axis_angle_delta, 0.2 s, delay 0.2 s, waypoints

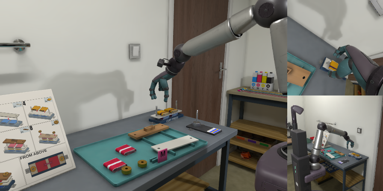R 627 25 127, 0 0 -100, 100 -5 0, 60, tips 15 10 125, 24 84 126, 6 84 125, -10 40 66, -21 39 60. Base. Camera -50 785 355, 70 -68 -21, -70 -72 0

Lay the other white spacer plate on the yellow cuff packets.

position: -3.6 4.9 2.4; rotation: -0.02 0.03 -1.00 2.5; gripper: 6.0; thumb: 0.0 0.1 0.0; index: 0.0 0.0 0.0; middle: 0.0 0.0 0.0; ring: 0.0 0.0 0.0; little: 0.0 0.0 0.0
base: 0.0 0.0 0.0
